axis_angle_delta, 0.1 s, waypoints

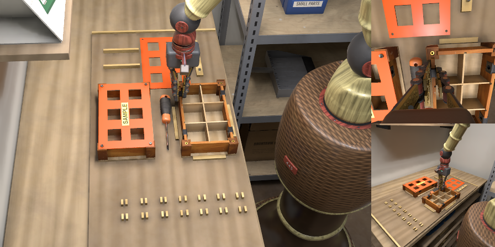R 402 -328 75, 0 0 -100, -92 39 0, 12. Base. Camera 978 623 1208, -35 -55 -75, -87 48 5

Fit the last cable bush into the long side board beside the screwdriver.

position: 0.0 0.0 -0.6; rotation: -0.79 0.58 -0.18 0.6; gripper: 0.0
base: 0.1 0.0 0.0
